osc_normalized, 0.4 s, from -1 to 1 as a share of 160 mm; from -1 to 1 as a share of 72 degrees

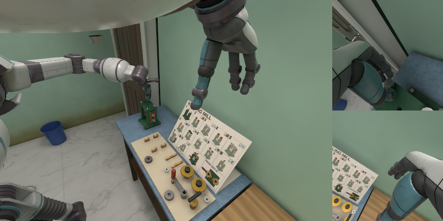R 578 -381 566, 0 0 -100, 100 0 0, 119, tips 21 -14 152, 30 130 154, 6 130 155. L 728 317 186, -1 -1 -100, -52 -86 1, 25, tips 22 -35 153, 34 -80 155, 9 -81 155. Camera 311 -566 721, 46 70 -56, 83 -55 -1

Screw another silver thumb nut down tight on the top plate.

[-0.001, 0.001, 0.000, 0.000, 0.000, 0.000, -1.00, 0.000, 0.000, 0.000, 0.000, 0.000, 0.000, 0.000, 0.000, 0.000, 0.000, 0.006, 0.001, 0.004, -0.008, -0.164, 0.75, 0.001, -0.009, 0.000, 0.001, 0.006, -0.004, 0.000, 0.025, -0.004]
